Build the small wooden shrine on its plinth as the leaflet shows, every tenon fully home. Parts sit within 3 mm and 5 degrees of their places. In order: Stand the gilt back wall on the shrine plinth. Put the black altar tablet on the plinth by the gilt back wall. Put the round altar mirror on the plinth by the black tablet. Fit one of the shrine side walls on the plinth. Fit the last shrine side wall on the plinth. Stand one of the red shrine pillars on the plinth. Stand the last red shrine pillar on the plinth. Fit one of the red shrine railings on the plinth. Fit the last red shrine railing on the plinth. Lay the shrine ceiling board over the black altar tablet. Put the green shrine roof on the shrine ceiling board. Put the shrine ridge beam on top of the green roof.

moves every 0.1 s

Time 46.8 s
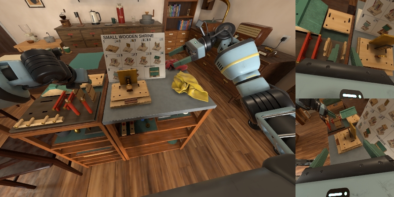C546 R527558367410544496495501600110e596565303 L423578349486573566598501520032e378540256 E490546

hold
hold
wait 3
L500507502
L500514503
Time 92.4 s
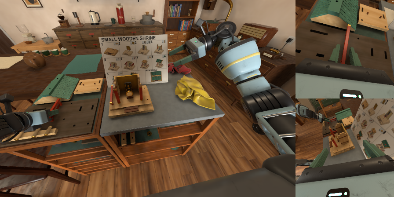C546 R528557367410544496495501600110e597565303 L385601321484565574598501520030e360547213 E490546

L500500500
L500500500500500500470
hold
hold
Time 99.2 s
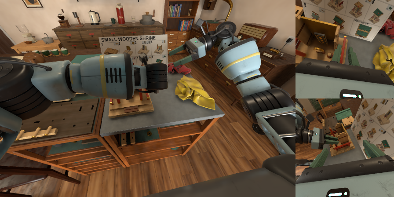C546 R528557367410544496495501600110e596565303 L497578354483565574598501522022e435533286 E490546

L479456505499500500500e481476493
L466466509499500500506e471484492
L455482512499500500500e465493492
L450499513498500500509e461502491
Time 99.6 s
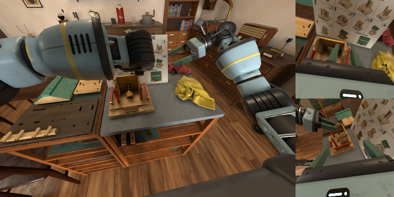C546 R528557367410544496495500600110e596565303 L487563357483565574598501522035e424525283 E490546

L449508513e461506490
L449513513499500500509e463508489
L450515513
L450515513499500499509
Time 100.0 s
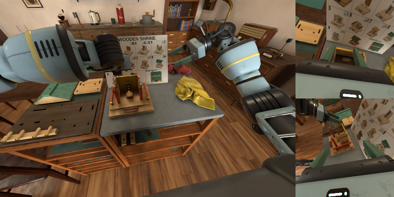C546 R528557367410544496495501600110e596565303 L462568363483567572598501521053e409529278 E490546

L450514513498500499500
L449514513498500500510
L450513513499501500500e475508487
L450514513499501500509e478506487
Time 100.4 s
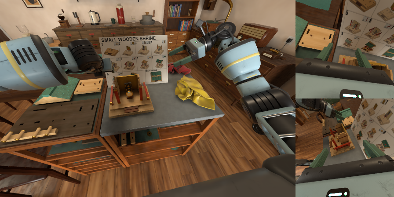C546 R528557367410544496495501600110e597565303 L440574368484569571598501521072e397533272 E490546

L450513513499500500500
L450513513499500499508
L449514513499500499500
L450516513499500500505
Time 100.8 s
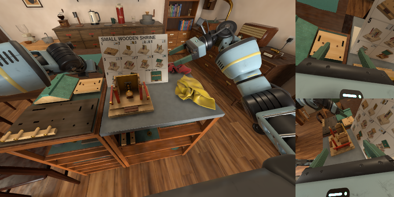C546 R528556367410544496495500600110e596565303 L419579373485570570598500520089e389537267 E490546

L458523511
L466529509499500500500
L480529505
L492522502e501507501
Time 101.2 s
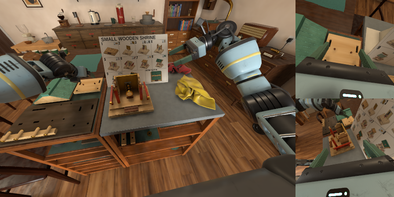C546 R528556367410544496495501600110e597565303 L404589376485571568598501520094e387543266 E490546

L499513500
L500503501501500500505
L500502500500500500500
hold
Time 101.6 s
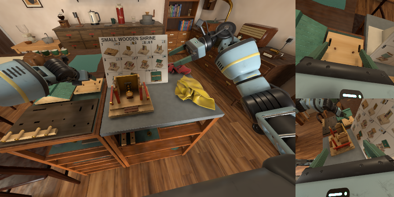C546 R528557367410544496495501600110e596565303 L403594377485571569598501520099e388545266 E490546

L500500500500500500497
hold
hold
hold
hold
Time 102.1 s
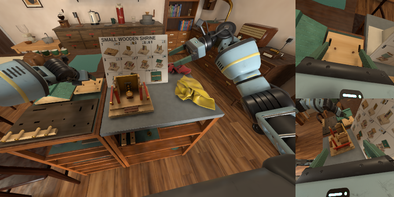C546 R528557367410544496495501600110e596565303 L403594377485571569598501520096e388545266 E490546

L501507502
L502514505
L502518506500501500500
L500515505
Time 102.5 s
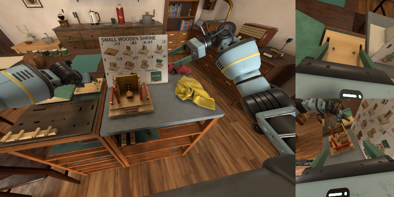C546 R527557367410544496495501600110e596565302 L404600379486571569598501519096e389547268 E490546

L500509502
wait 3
L499500500500500500460
L500500500500500500460
L500500500500500500460
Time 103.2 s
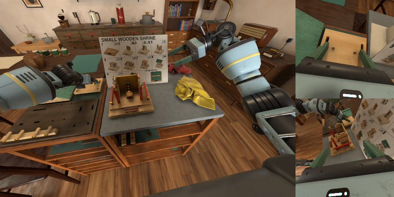C546 R528557367410544496495501600110e596565303 L404602379486571569598501519096e390549268 E490546

hold
hold
hold
L500500500500500500460
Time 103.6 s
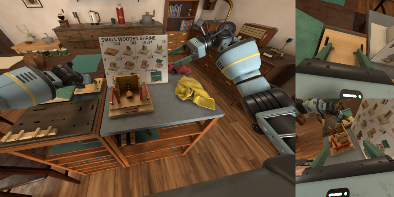C546 R528557367410544496495501600110e596565303 L404602379486571569598501519078e390549268 E490546

L500500500500500500490
L500500500500500500490
L500500500500500500490
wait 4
L501492494
L503484486
L504473477500500500500
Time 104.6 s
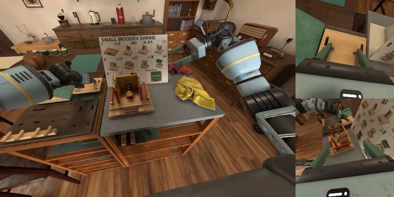C546 R528557367410544496495501600110e596565302 L405598376486571569598501519077e388547266 E490546

L505467471
L507462469e481479480
L509461469e484478481
L512459471e488478484
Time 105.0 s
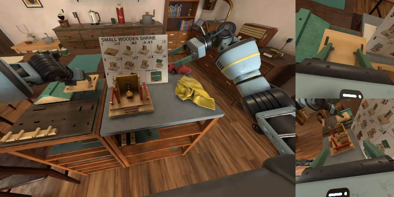C546 R528557367410544496495501600110e597565303 L407585365486571569598501519077e380539258 E490546

L517459476
L526463485
L536469492
L545479497500499500500
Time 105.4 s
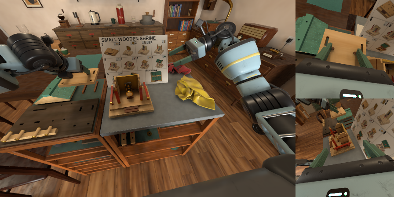C546 R528557367410544496495501600110e597565303 L418568357486571569598501519077e380532257 E490546

L549488498e523488521
L550495498e526488522
L550497498
L551499498
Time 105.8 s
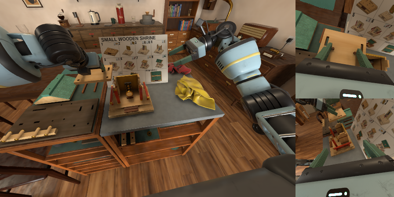C546 R528557367410544496495500600110e596565303 L439564356485571569598501521077e391527266 E490546

L551502498
L551502499500499500500
L550501498
L547500498e536495517
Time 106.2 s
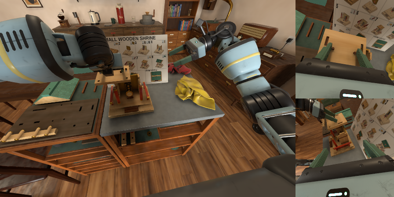C546 R527557367410544496495501600110e596565303 L461565356484571569598501521077e405526276 E490546

L540501498e531496513
L526505499e520499508
L513509499
L504506500
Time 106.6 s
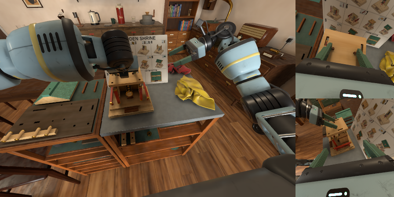C546 R527557367410544496495501600110e596565303 L473567355484571569598501522077e414526280 E490546

hold
hold
L500500500
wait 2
L500503500
L500505501
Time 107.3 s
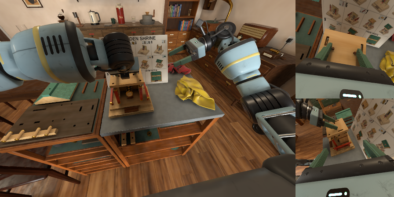C546 R528557367410544496495501600110e596565303 L474568356485571569598501521077e415527280 E490546

L500507501
L500506500
L500506500
L500505500
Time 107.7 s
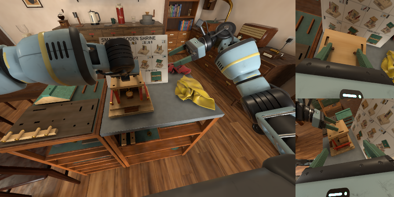C546 R528557367410544496495501600110e596565303 L474571356485571569598501521077e415528281 E490546

hold
hold
hold
hold
L500503500
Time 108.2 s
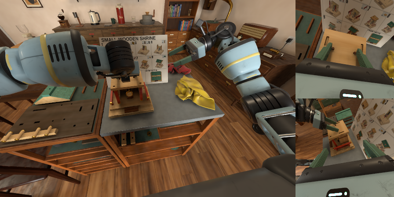C546 R528557367410544496495501600110e596565303 L474572356485571569598501521077e415529281 E490546

L500506500
hold
L499501500500499500515
hold
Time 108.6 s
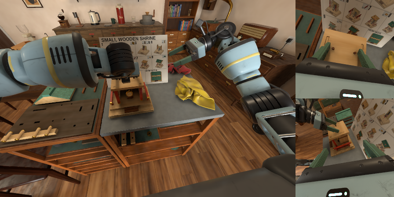C546 R528557367410544496495501600110e596565303 L474573356484571569598501522092e415529281 E490546

hold
hold
L500498499
L498489500
L494480501500500500497
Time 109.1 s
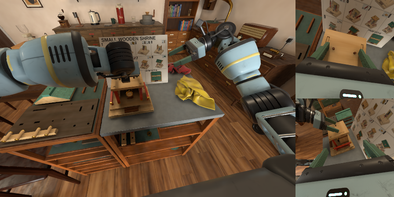C546 R528557367410544496495501600110e596565303 L473571356484571569598501522092e415528281 E490546

L479479502499500500507
L463484504499500500496
L452495506e467498484
L449503506499501500497
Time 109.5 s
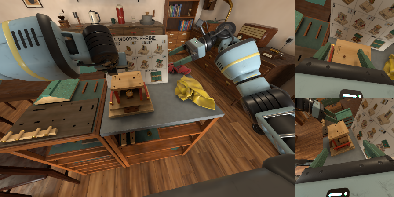C546 R528557367410544496495501600110e596565303 L462565357484571568598501522085e405526276 E490546

L449507506498500500500
L449507506498500499496
L448508506
L447508506499500500496e473507480
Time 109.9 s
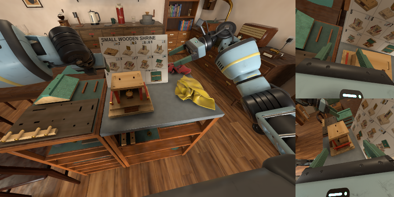C546 R528557367410544496495500600110e596565303 L437568359485573567598500521078e391530268 E490546

L448508506e478504482
L449506506499500500496
L448507506
L448507506499500499497
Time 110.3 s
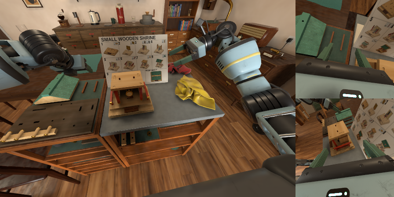C546 R528556367410544496495501600110e596565303 L418570361485574566598501521070e382532260 E490546

L448508507499500500500
L448508507499500500497
L449507506499500500500
L448507506499500500496e494503494
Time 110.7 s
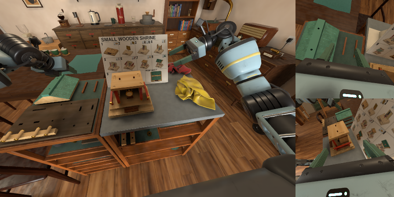C546 R528556367410544496495500600110e596565303 L393574364486575564598501521064e378536255 E490546

L448507506499500500500
L449507506499500500497
L451510506
L456511506499500500500
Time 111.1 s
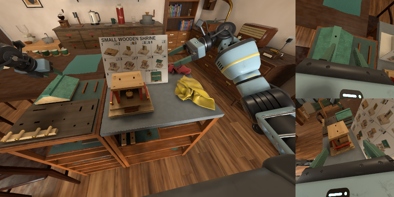C546 R528557367410544496495501600110e596565303 L371578366486577563598501521057e377539254 E490546

L471514504
L486516502
L495511500
hold
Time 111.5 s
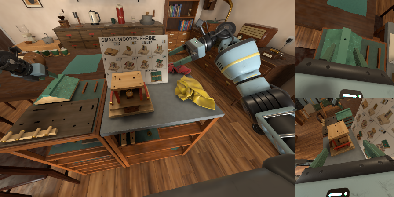C546 R528557367410544496495501600110e596565303 L362584367486577562598501521057e378542256 E490546

L500500500
hold
hold
L500509500
L500517499
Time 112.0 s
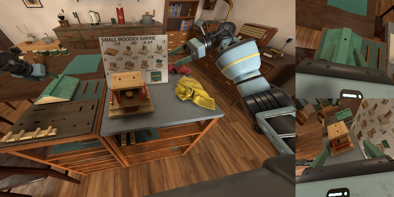C546 R528557367410544496495501600110e596565303 L362584367486577562598501521057e378543256 E490546

L499521499
L499517500
L500511500
hold
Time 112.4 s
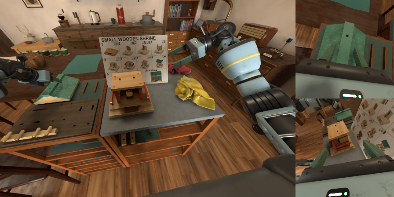C546 R528557367410544496495501600110e597565303 L362592367486577562598501521057e378546256 E490546

hold
L500499500500500499460
L500500500500500499460
L500500500500500500460
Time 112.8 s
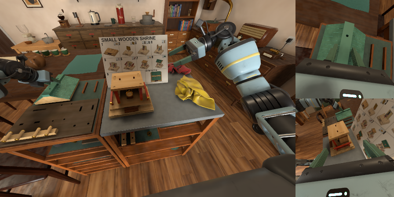C546 R527557367410544496495501600110e596565303 L362592367486577562598500521043e378546256 E490546

L500500500500500500465
hold
hold
L502492493
L504482485500501500500
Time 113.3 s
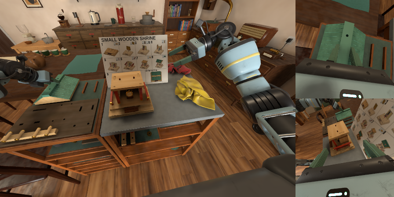C546 R528557367410544496495501600110e596565303 L362592366487577562598500521034e377546255 E490546

L507468477501502501500
L513459472501503500500
L521456475501506500500e486481476
L529457482500510500500
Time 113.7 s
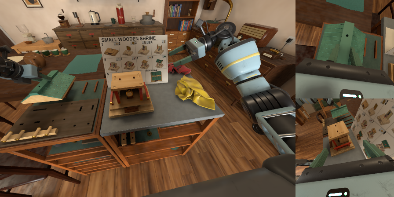C546 R528557367410544496495501600110e597565303 L368578356489577563599501516034e370540244 E490546

L538463491500514500500
L544470498500517500500
L547476501501519500500
L548480502501519500500
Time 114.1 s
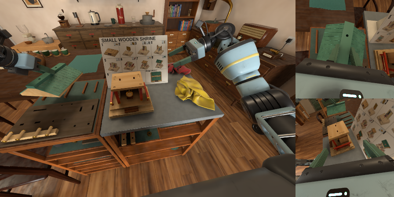C546 R527558367410544496495501600110e597565302 L385566354504577563600500493034e370536244 E490546

L547484501501519500500
Re500500501 L547486501500519500500e508493511
L546487500500518500500
L546487500500518500500
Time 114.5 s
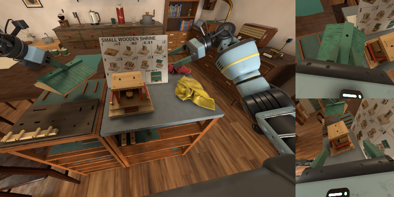C546 R527557367410544496495501600110e597565303 L403560354520578560595500468034e374533249 E490546

L546488500501518500500
L546490500501518500500
L545489499500518500500
L545488499500518500500
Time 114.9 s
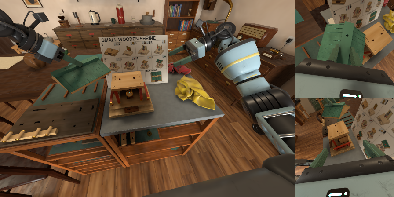C546 R528557367410544496495501600110e597565302 L423556355535577553583500444034e379533256 E490546

L545488500500518500500
L546489499500518500500e521494519
L545489499500518500500e524494521
L544489499501518500500e524496519
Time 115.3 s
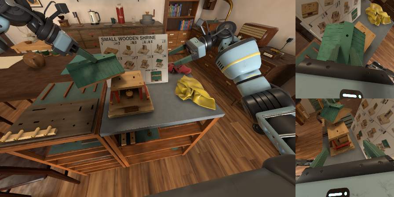C546 R528556367410544496495501600110e597565302 L445550355549578539562500422034e389530265 E490546

L545488499501518499500e527495520
L545490498500518500500
L544490499500518500500
L543493499500517500500
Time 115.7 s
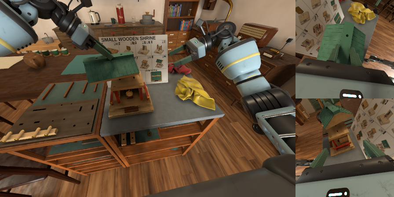C546 R527557367410544496495501600110e597565302 L464547355559577524538500408034e402528275 E490546

L536507499501515499500
L527521499501511499500
L513525499500506500500
L504519499
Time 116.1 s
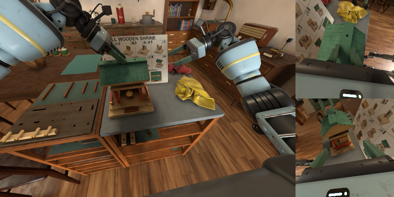C546 R528557367410544496495501600110e597565302 L476553354562577514522500402034e410532279 E490546

L500510499
hold
L500498500
hold
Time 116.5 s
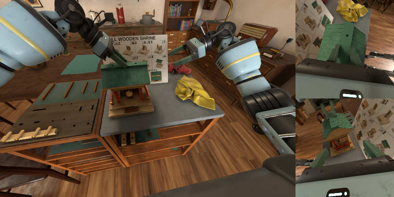C546 R528557367410544496495501600110e597565302 L476556354562577514522500402034e410534280 E490546

hold
hold
L500502499499500499500
L499505499
L499507499
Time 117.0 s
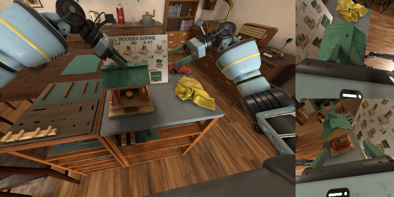C546 R528557367410544496495501600110e597565302 L476558354563577513522499402034e410535280 E490546

L500506500
L500503500
hold
hold
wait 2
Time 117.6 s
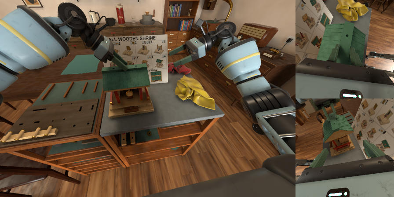C546 R528557367410544496495501600110e597565302 L476560354563577513522499402034e409536280 E490546

hold
L500498499
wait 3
L500501500
L500504499
L500502499
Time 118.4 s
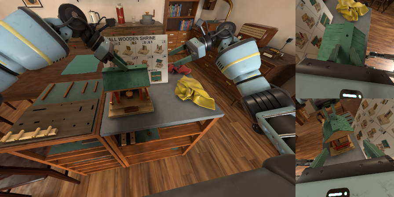C546 R528557367410544496495501600110e597565302 L476560354563577513522499402034e409536279 E490546

L500499500500500500516
L500499500
hold
hold
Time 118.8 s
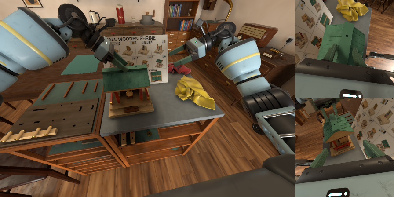C546 R528557367410544496495501600110e597565303 L476560354563577513522499402050e409536280 E490546

L499499499
L492492498
L484483496
L471478491
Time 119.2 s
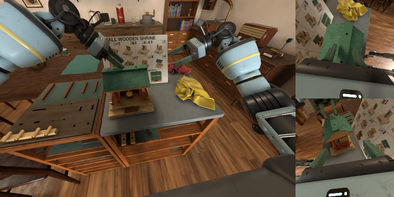C546 R528557367410544496495501600110e596565303 L471555353563577513522499402050e407535278 E490546

L462479485
L455488480
L454500476500501501503
L455512474e461507472
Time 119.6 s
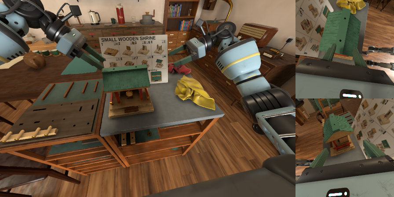C546 R528557367410544496495501600110e597565303 L453552344562577514522500402053e393534270 E490546

L457519473499501501495
L458523472
L459524472500500500495
L460525473500500500500
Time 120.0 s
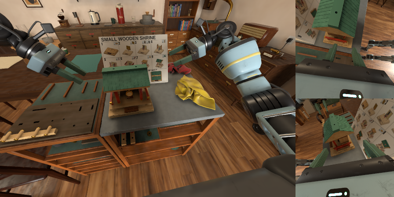C546 R528556367410544496495501600110e597565303 L435561331562577514522500402047e378539256 E490546

L460525473499501501500
L460524473
L460524473
L459524472500500500503e482507465
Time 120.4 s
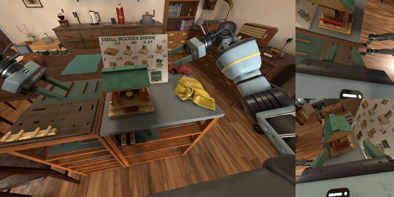C546 R528556367410544496495501600110e597565303 L418572319561578513521499402047e368545241 E490546

L459524472500501501497e484504463
L459525473
L460525473
L460524473
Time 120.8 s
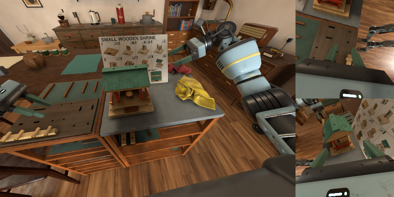C546 R528557367410544496495501600110e597565303 L402581309561578512520500402044e363547226 E490546

L460524473
L461524474499500501500
L463522476499500501503
L471517481
